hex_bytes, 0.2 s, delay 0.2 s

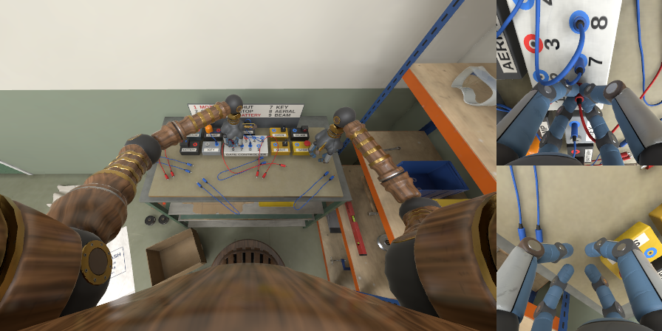R 387 809 526, 0 100 0, -2 0 100, 33, tips 0 -26 178, 26 0 179, 0 27 179, -26 0 178. L -88 834 625, -8 100 -3, 71 4 -71, 6, tips 0 13 179, 13 1 179, 1 -13 179, -13 0 180. Base. Head 0 60. Camera 918, 0 87 50, 100 0 0

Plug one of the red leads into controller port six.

A3984B6B17FB7E7686D498008008008008008008008008008008008007FE8047F5800800800B008008AF81F8EE80483180272083671480482F800800800800800
